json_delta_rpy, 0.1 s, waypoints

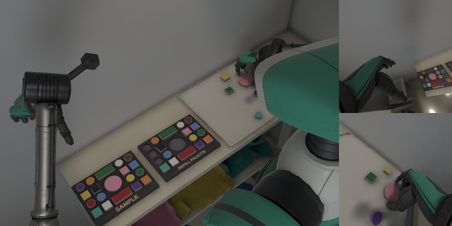R 483 -486 30, 0 -1 -100, 98 -19 0, 42, tips 15 7 124, 15 86 125, 7 44 74, -10 40 66, -22 39 59. L 499 262 470, 0 0 -100, -100 0 0, 96, tips 15 12 123, 21 -106 124, 4 -106 125, -13 -107 122, -28 -104 102. Base. Camera -58 442 1096, 47 -44 -77, -74 -67 -7

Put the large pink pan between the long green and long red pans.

{"right": {"position": {"x": 0.0, "y": 0.0, "z": -8.0}, "rotation": {"roll": 0.3, "pitch": -0.7, "yaw": -0.4}, "grip": 0.35, "thumb": {"thumb_x": 0.0, "thumb_y": 5.8, "thumb_z": 0.0}, "index": {"index_x": 0.0, "index_y": -6.4, "index_z": 0.0}, "middle": {"middle_x": 0.0, "middle_y": 0.0, "middle_z": 0.1}, "ring": {"ring_x": -0.1, "ring_y": 0.1, "ring_z": -0.6}, "little": {"little_x": 0.2, "little_y": 0.0, "little_z": 0.1}}, "left": {"position": {"x": 0.1, "y": -0.3, "z": -0.2}, "rotation": {"roll": -0.1, "pitch": 0.2, "yaw": 0.0}}, "base": {"forward": 0.2, "left": 0.1, "turn_left": 0.0}}
